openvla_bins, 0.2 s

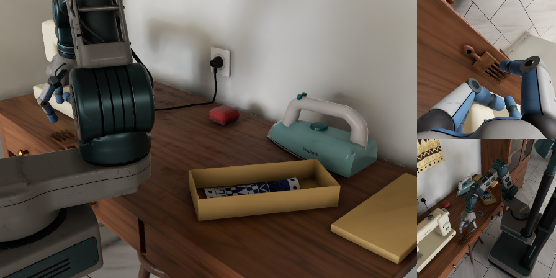R -337 -67 1134, -16 80 58, -62 -54 58, 21, tips 0 28 121, 45 0 158, 0 68 157, -46 0 158. Camera 488, -1 -92 -40

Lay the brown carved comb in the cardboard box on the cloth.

125 144 138 128 127 127 33 128 128 128 128 128 128 128 128 128 128 128 128
